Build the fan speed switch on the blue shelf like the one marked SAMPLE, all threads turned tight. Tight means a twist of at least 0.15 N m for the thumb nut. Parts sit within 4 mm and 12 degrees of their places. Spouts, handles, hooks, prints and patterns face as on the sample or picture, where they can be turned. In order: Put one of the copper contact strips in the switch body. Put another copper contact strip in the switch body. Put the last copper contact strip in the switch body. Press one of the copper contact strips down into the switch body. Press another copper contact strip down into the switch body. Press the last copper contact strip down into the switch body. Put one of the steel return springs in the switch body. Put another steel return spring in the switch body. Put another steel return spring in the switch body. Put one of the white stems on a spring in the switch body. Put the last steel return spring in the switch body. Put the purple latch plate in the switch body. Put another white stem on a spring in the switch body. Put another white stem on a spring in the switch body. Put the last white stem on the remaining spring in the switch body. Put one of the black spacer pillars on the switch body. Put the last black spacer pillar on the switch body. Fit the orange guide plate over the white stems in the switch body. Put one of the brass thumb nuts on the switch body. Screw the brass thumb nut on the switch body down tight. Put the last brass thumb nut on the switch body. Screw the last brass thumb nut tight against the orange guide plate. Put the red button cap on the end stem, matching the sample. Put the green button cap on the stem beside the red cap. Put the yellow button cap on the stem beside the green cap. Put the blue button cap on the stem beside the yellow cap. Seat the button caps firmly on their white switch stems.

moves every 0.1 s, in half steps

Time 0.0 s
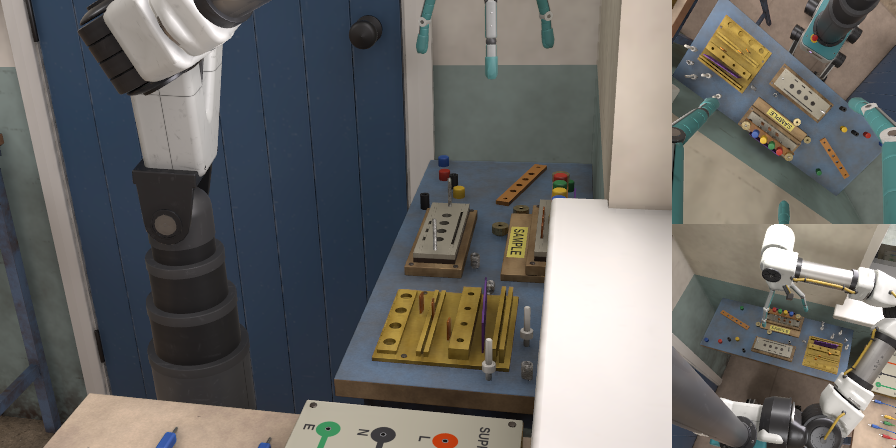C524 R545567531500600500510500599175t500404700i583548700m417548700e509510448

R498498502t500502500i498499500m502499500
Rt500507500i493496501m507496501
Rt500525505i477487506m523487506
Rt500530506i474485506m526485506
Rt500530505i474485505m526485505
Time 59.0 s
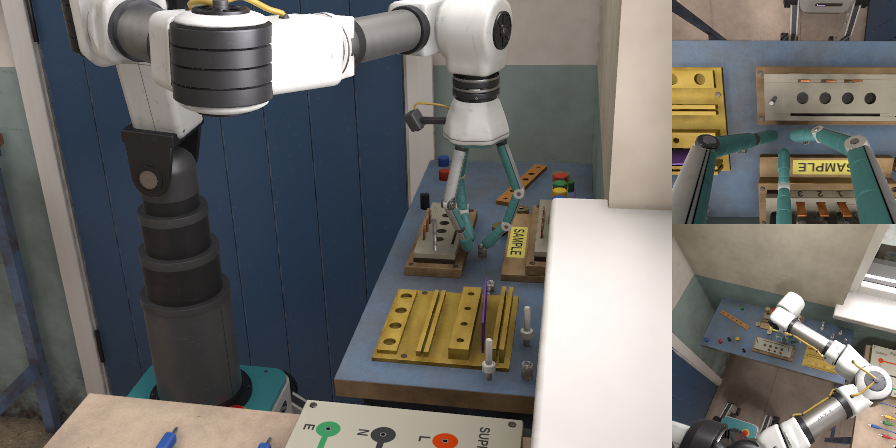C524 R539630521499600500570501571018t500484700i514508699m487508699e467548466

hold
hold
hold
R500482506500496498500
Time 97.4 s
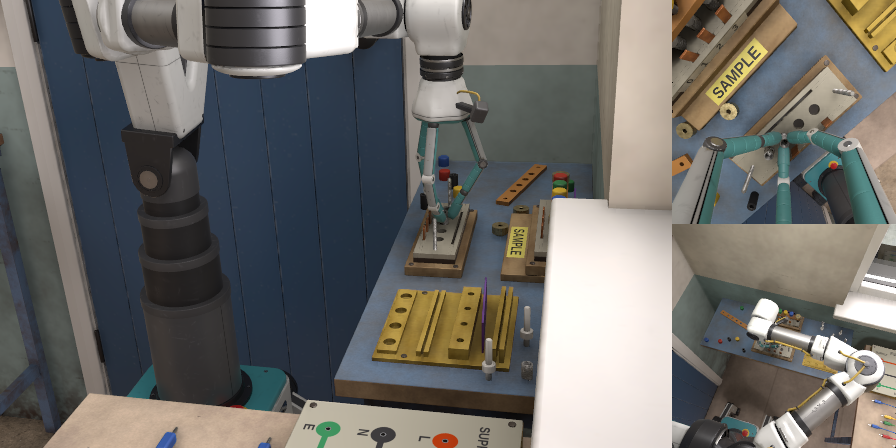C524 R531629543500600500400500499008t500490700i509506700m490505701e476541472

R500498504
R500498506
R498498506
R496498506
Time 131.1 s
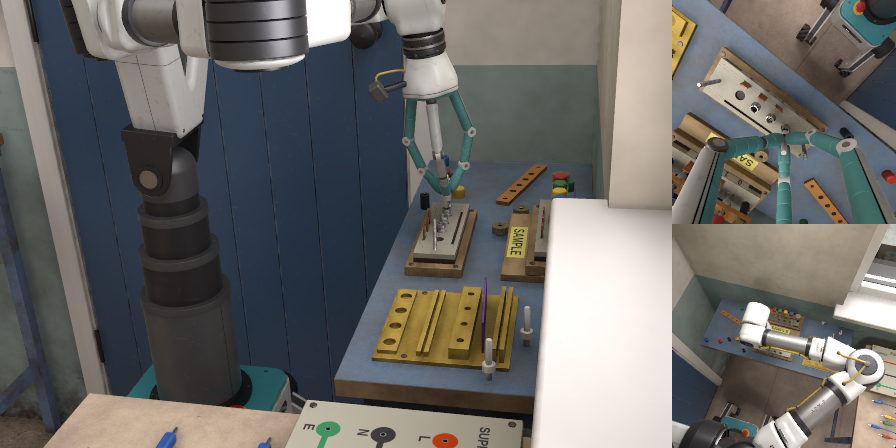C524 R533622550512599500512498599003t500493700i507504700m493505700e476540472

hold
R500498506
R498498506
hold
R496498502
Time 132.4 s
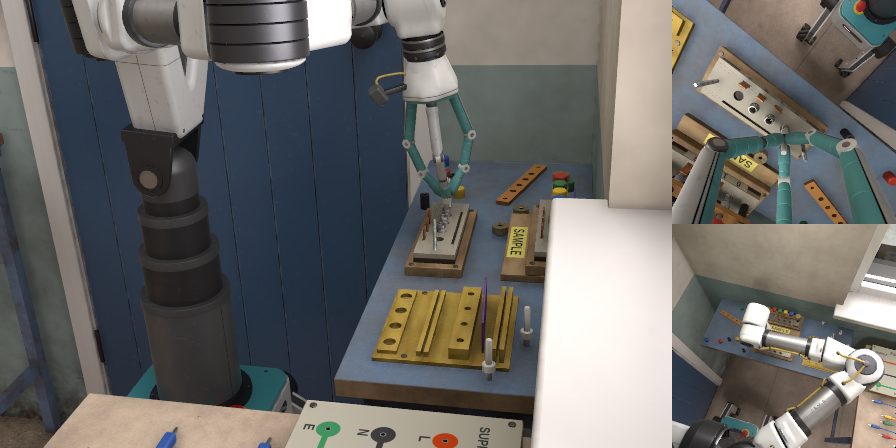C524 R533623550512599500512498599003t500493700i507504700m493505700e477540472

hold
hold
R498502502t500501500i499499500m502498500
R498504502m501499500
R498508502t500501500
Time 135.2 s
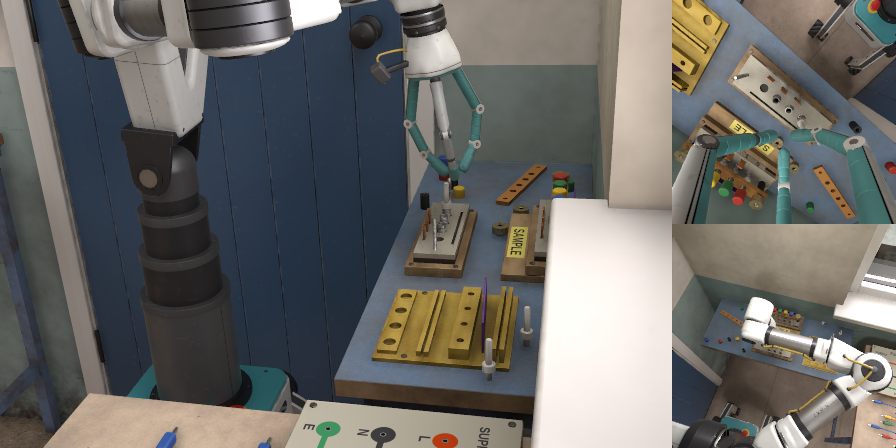C524 R536613543518598497508501600018t500485699i513508700m487508699e471536469

R543528381479476471500
R545534373477476467500
R545534373477474465500
R545536371477474467500e407544456
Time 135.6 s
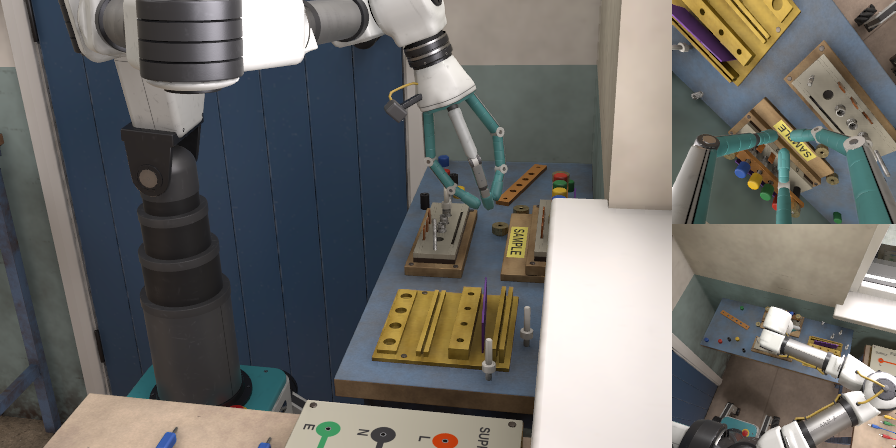C524 R544618523535593490496512599018t500485699i513508700m487507699e459542461

R545536371477474467500e407540462
R545536375479476469500
R541534385483480474500
R535532395487486480500
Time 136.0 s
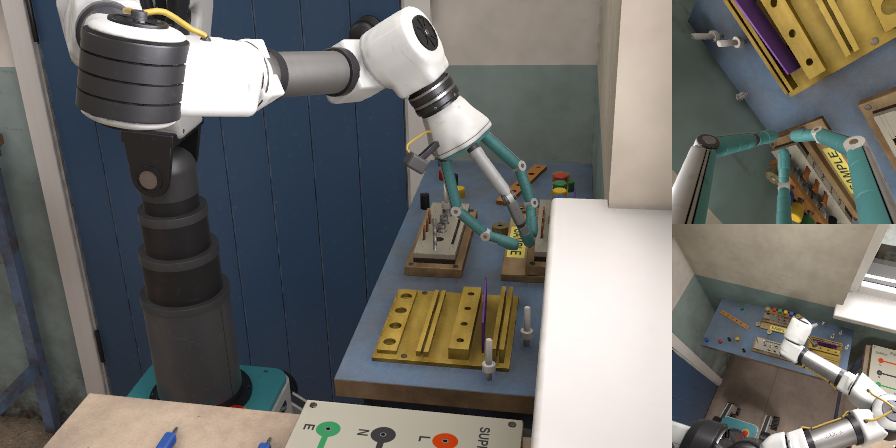C524 R552622505549586486486523596018t500485699i513508700m487507699e445548456

R530526411490492486500
R526524423494494492500
R522518435
R520518442
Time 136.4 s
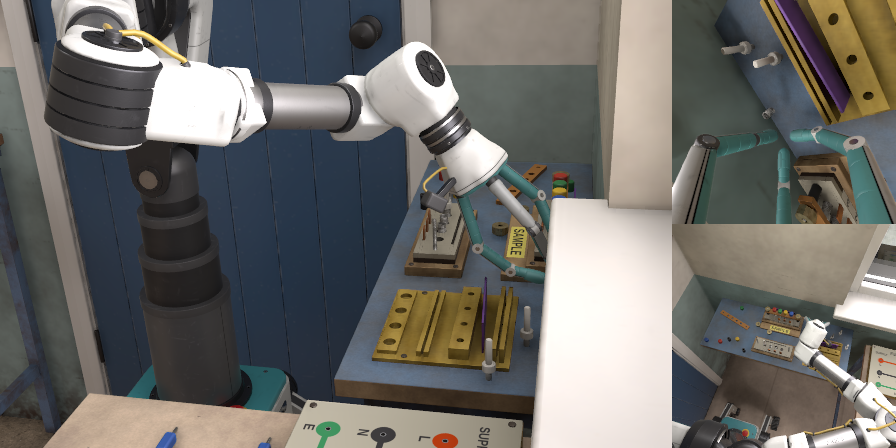C524 R558627490556581485483529594018t500485699i513508700m487507699e439551454

R517514450
R513512456
R509506470
hold
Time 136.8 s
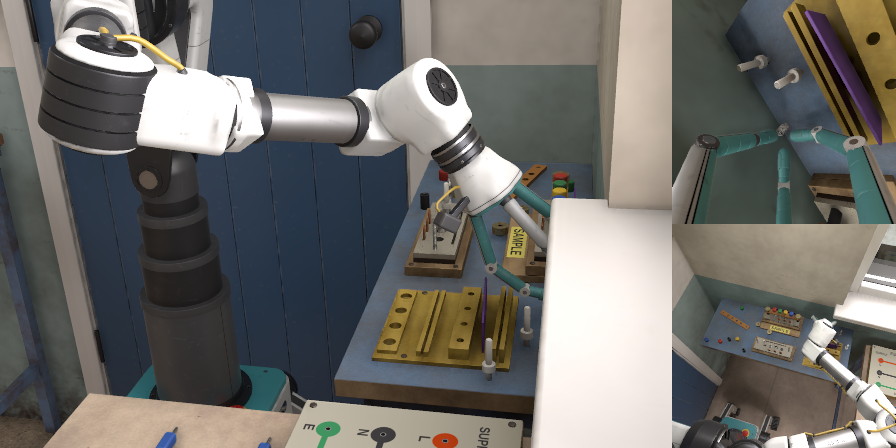C524 R561630481557581486483529594018t500485699i513508700m487507699e438552454

hold
hold
hold
Rt500498500i478487490m498501500
Ri477487490
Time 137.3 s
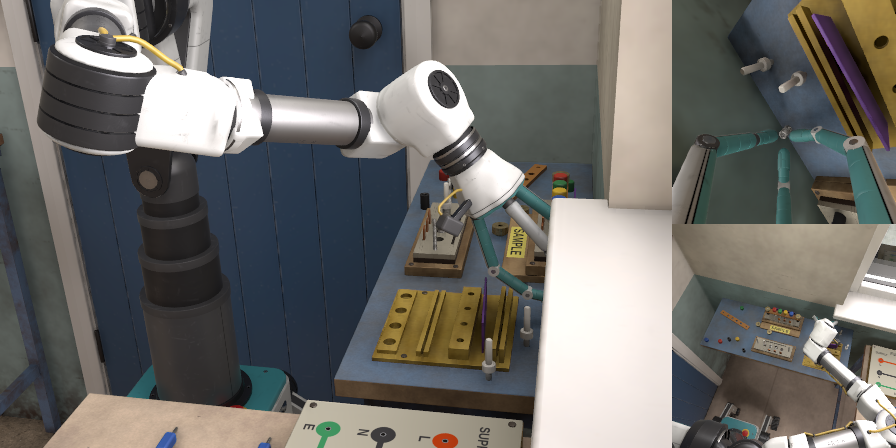C524 R561630480557581485483529594015t500484699i509505698m487508699e438552454

Ri479488489m498501500
Ri488493491
Ri492495492
Ri494496492
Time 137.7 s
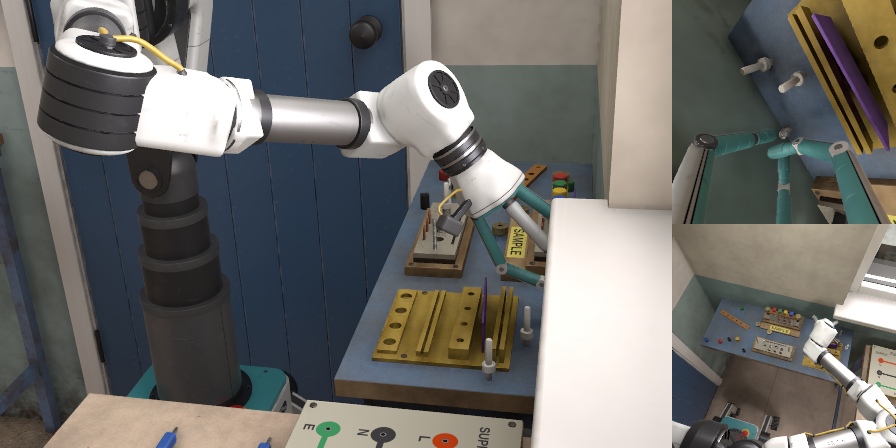C524 R561630480557581485483529594022t500483699i485492684m485509699e438552454

hold
Ri498499497
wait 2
R500508502
R502518502
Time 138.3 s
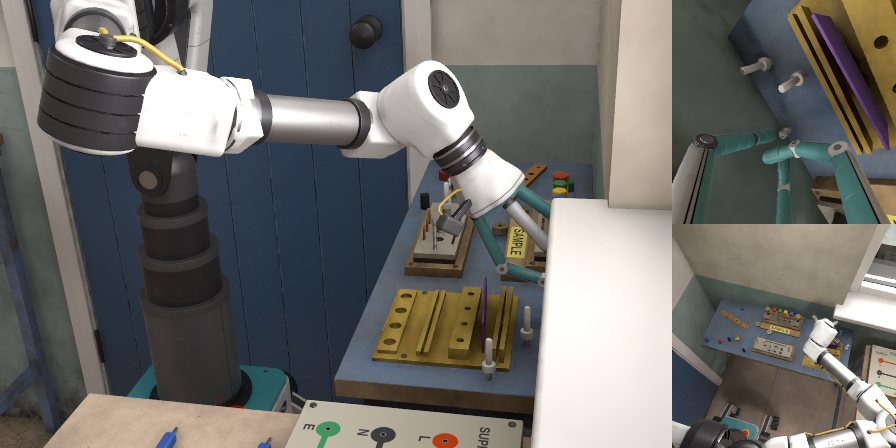C524 R561630480557581485483529594025t500483699i482490679m485509699e438552454

R506528500498500500500e510506502
R510530500e518506504
R512528498
R514522498
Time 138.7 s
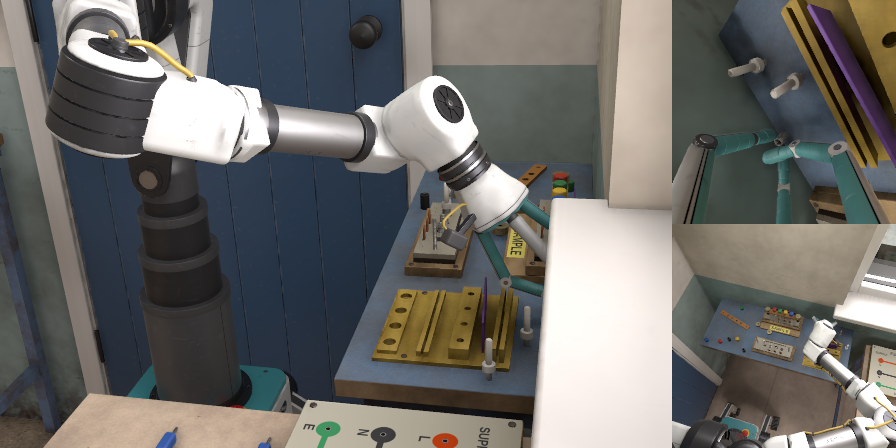C524 R562635480557581485483530594025t500483699i482490679m485509699e441553455

R510516498
hold
hold
hold
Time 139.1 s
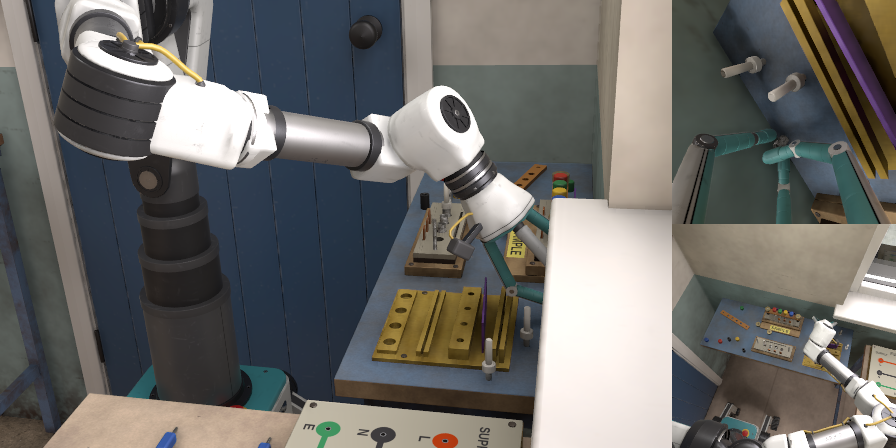C524 R564637479557581485483530594025t500483699i482490679m485509699e442553455

hold
Rt500503501m503499501
hold
Rt500503500m503498500
Rt500504499m504497499
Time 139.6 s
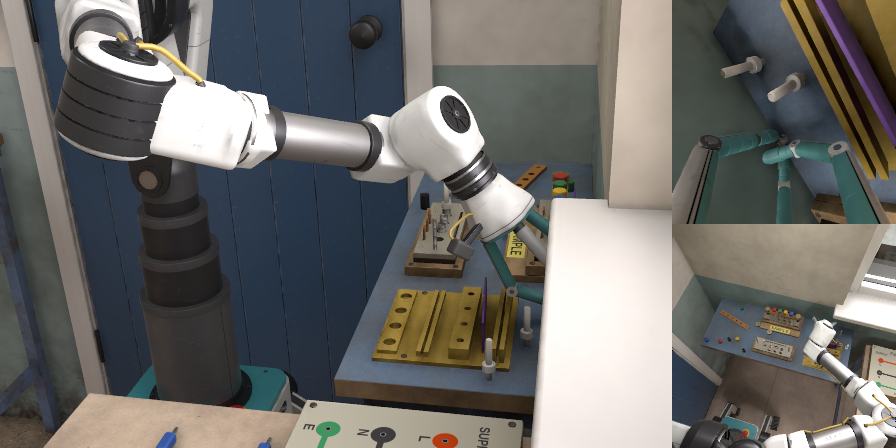C524 R564637479557581485483530594020t500486700i482490679m488507700e442553455

hold
Rt500504499m503498499
Rt500504499m504497499
Rt500504500m504496499
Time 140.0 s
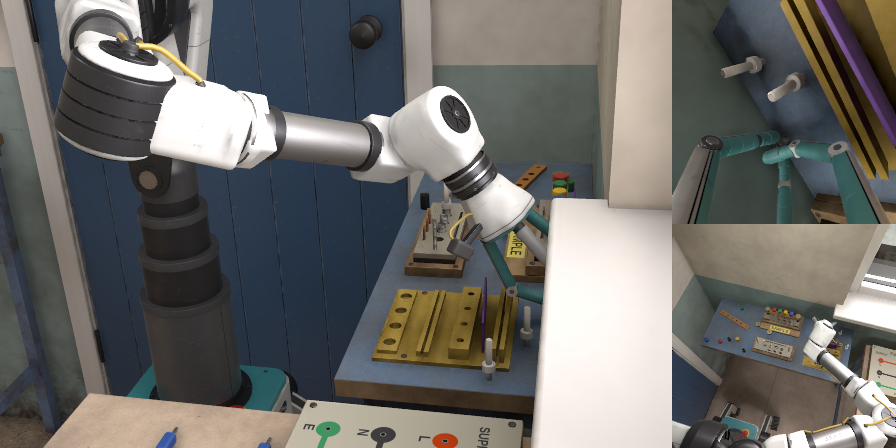C524 R564637479557581485483530594018t500488700i482490679m489507700e442553455

hold
Rm503494499
Rt500504499m504493498
Rt500504498
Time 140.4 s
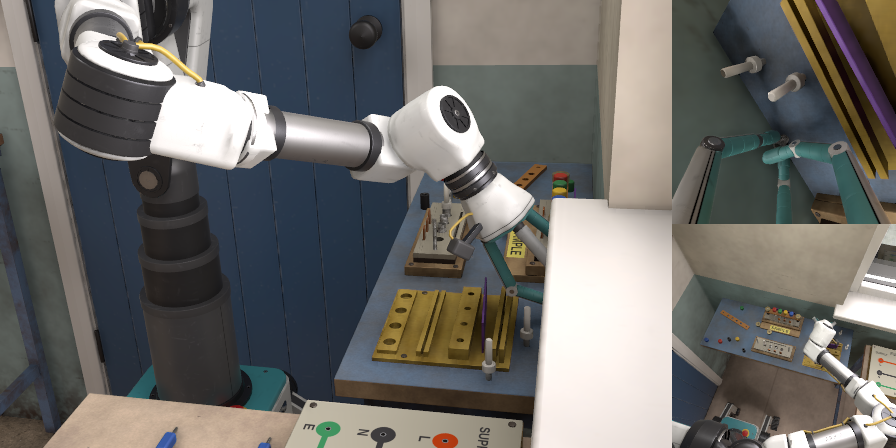C524 R564637479557581485483530594018t500488701i482490679m489507700e442553455

hold
hold
R488484508
R474470513500496500500
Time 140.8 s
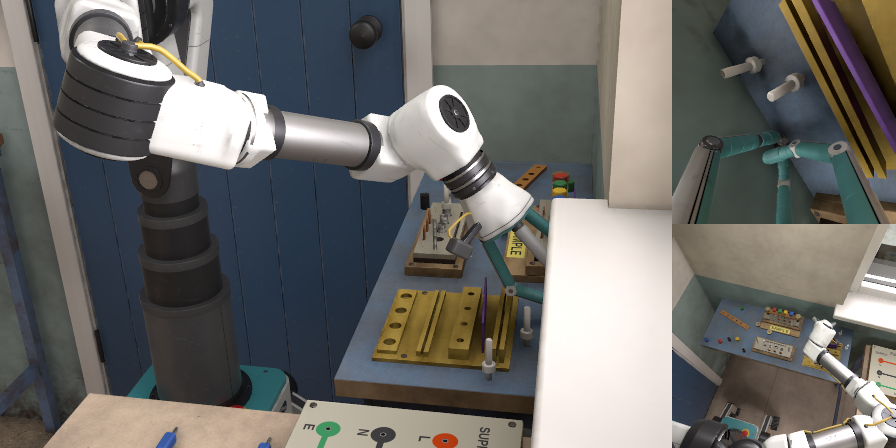C524 R564637479557581485483530594018t500488700i482490679m489506700e442553455

R453454531500484500500
R433448550500466500500
R416452572500448500500
R406462588500432500500
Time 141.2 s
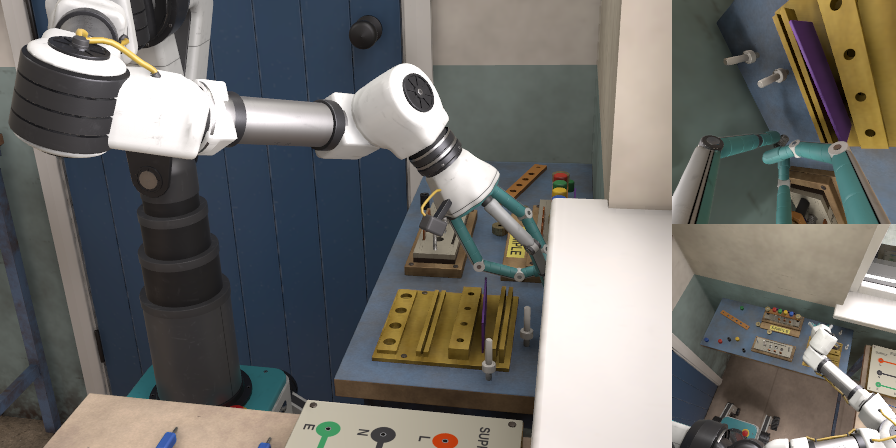C524 R555630486558581493469530590018t500488700i482490679m489506700e432551453

R406474594500426500500
R414488592500426500500
R432512576500440500500
R450534557500456500500
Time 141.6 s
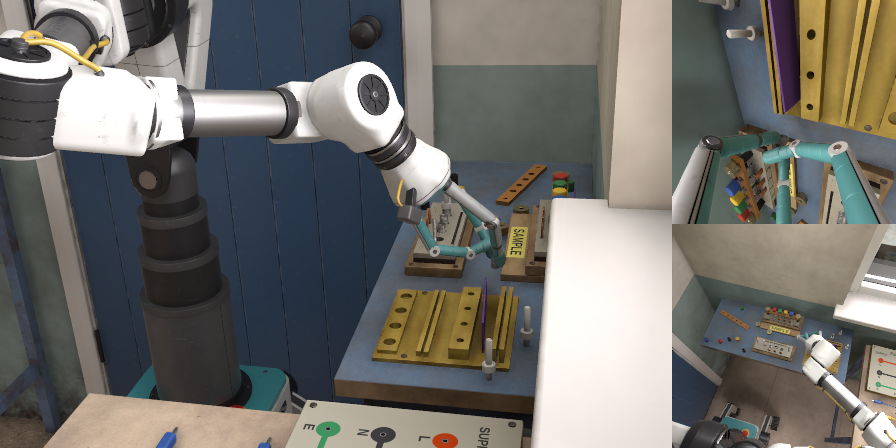C524 R540629503556581517435530570018t500488700i482490679m489506700e419551452

R469548535502472500500
R484548518
R492534508
R496518504
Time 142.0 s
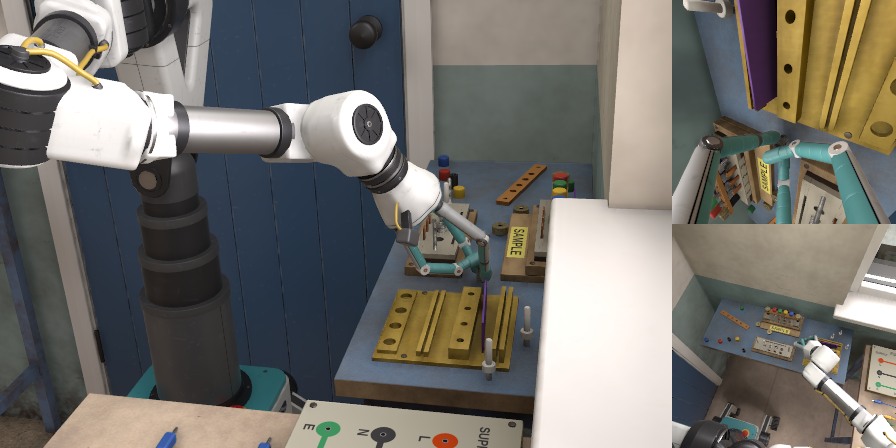C524 R537635506554581523430530565018t500488700i482490679m489506700e418552452

hold
hold
hold
R500500502
R500502502498500500500
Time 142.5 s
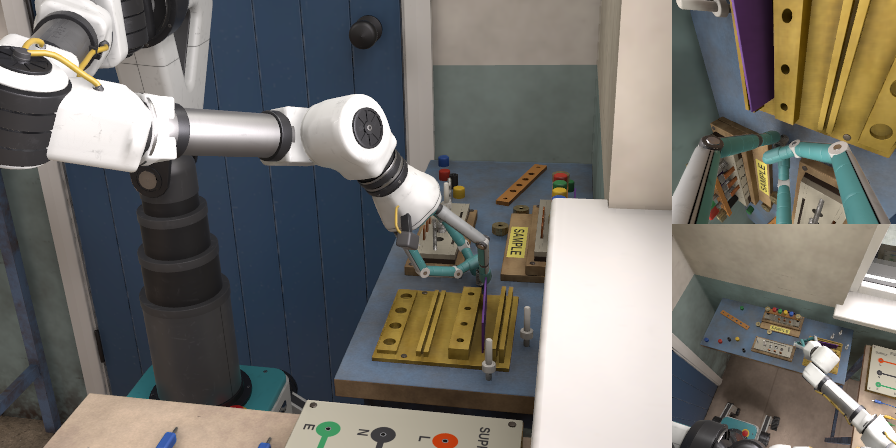C524 R537637506554581523429529564018t500488700i482490679m489506700e418553452

R500504502
hold
R498502502
hold
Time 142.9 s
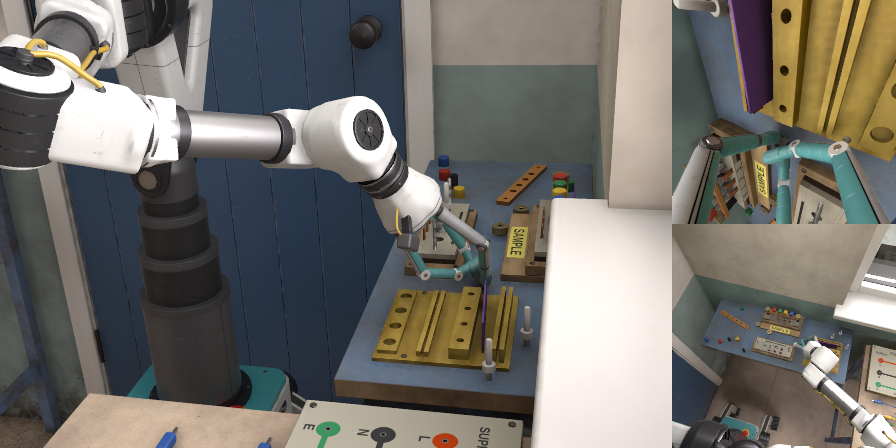C524 R537637506554581522429530564018t500488700i482490679m489506700e418553452

hold
hold
Rt500498499m497502500
hold
Rt500498499
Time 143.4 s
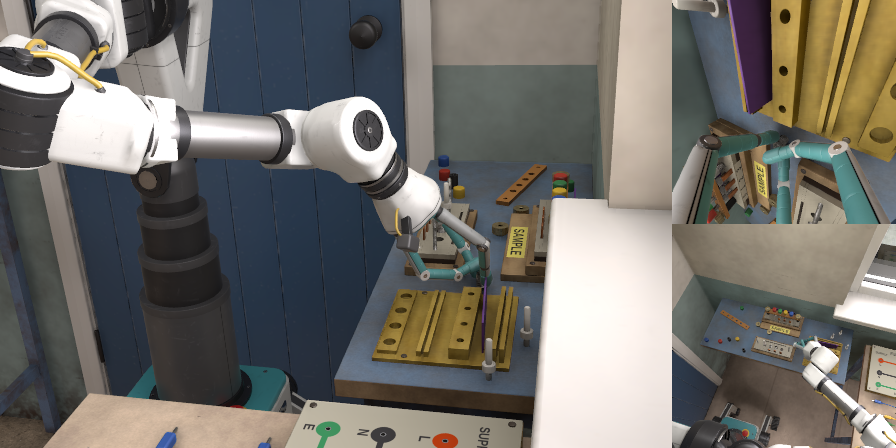C524 R537638506554581522429530564021t500486699i482490679m487508700e418553452

Rt500496500
Rt500495501
Rt500497501
Rm499501499
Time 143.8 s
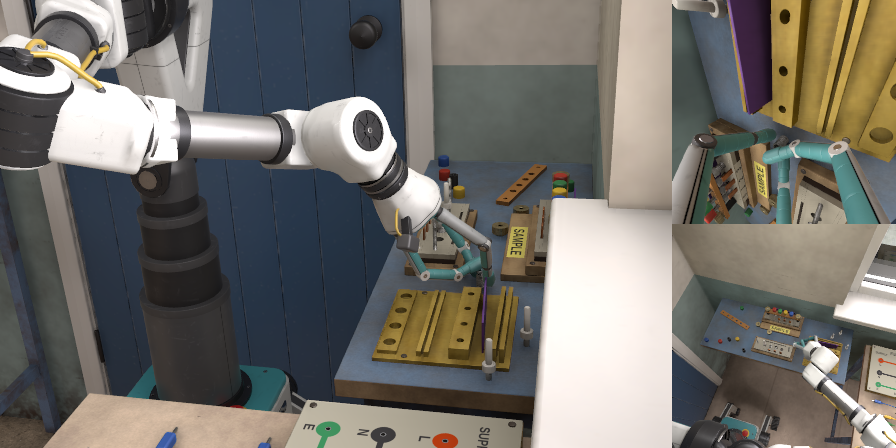C524 R537638506554581522429530564025t500482700i482490679m486508700e418553452

hold
hold
R504480504496498510500e522484501
R508464506489496522500e548472501
R516452508479492541500e600448507
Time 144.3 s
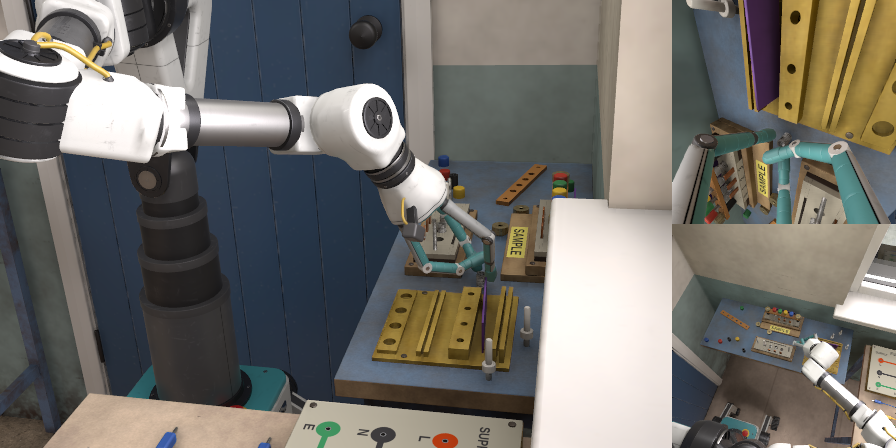C524 R537636506551583521428528563025t500482700i482490679m485509699e421551452

R520454513470488561500
R522460515464484571500
R520468517466484571500
R514482514470486557500
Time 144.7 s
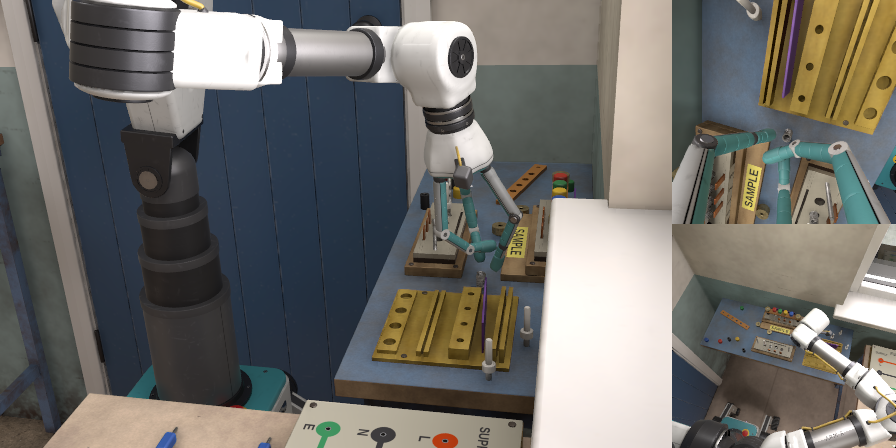C524 R539631506515599507416509553025t500482700i482490679m485509699e446540457

R508494512479490541500
R504500508487494526500
hold
hold
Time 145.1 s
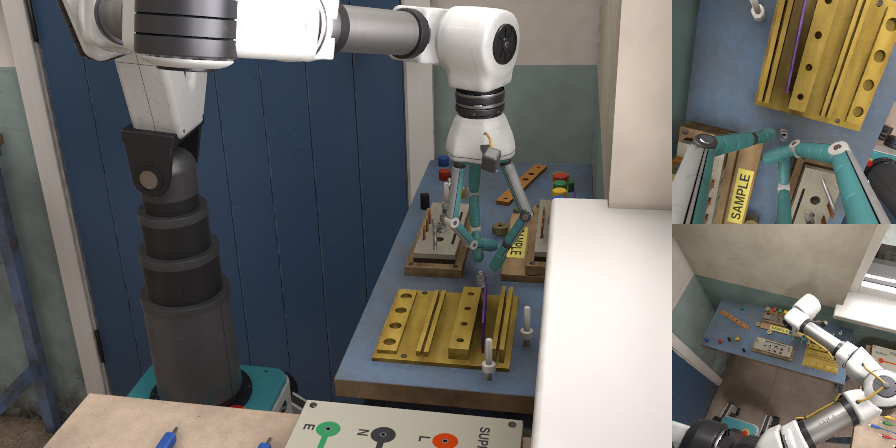C524 R539631507500600500413500550025t500482700i482490679m485509699e460536463

hold
hold
Rt500503500i511506510m502499500
Ri521512513
Ri521512512
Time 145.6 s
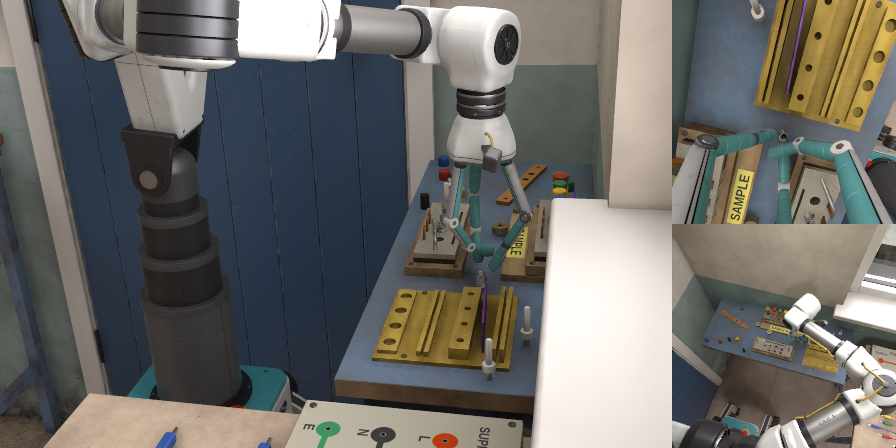C524 R539631507500600500413500550015t500484700i492495688m486508699e461536463

Ri519511510
Ri512507507
Ri509505506
hold
